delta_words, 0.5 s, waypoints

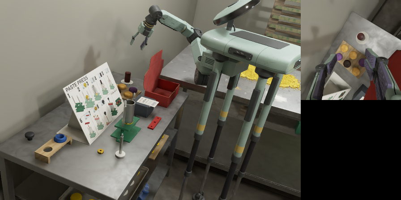R -11 558 1812, -36 91 20, 92 31 23, 64. Base. Camera 1654, 6 46 88, 99 -13 0

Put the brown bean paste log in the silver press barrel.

R right 0 tipaway 0 B529456500
